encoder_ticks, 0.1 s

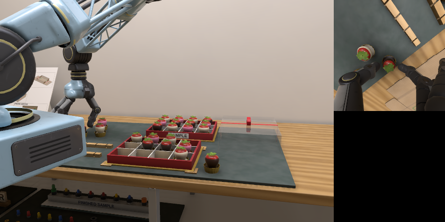R joints 12 61 67 111 -66 60 -68, 556 357 66, -3 1 -100, -90 44 3, 48, tips 0 -37 176, 30 125 156, 0 34 178, -30 124 157. Torso joints 549. Camera -206 -567 353, 81 54 -21, 55 -83 -2
2183,2742,2809,3310,1302,2729,1272,48,0,-37,176,30,125,156,0,34,178,-30,124,157,549

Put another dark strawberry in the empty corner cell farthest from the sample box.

2180,2748,2803,3311,1292,2723,1276,38,0,-32,176,30,125,156,0,28,178,-30,124,157,549
